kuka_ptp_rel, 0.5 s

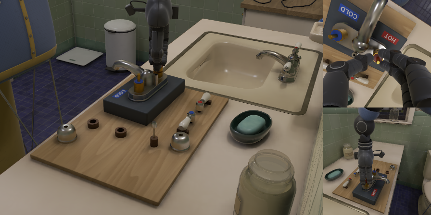R joints 118 8 -104 115 -69 21 79, 570 137 119, -1 0 -100, -47 88 1, 10, tips 0 -19 177, 15 11 174, -15 17 178. Torso joints 539. Camera 1051 -683 543, -42 74 -52, 86 51 3

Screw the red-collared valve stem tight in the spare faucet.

PTP_REL {A1 -2.81, A2 0.63, A3 3.13, A4 0.18, A5 -3.84, A6 -1.65, A7 48.87}
GRIP(17.5)
SET_index({index_x 0.0, index_y 5.5, index_z 2.8})
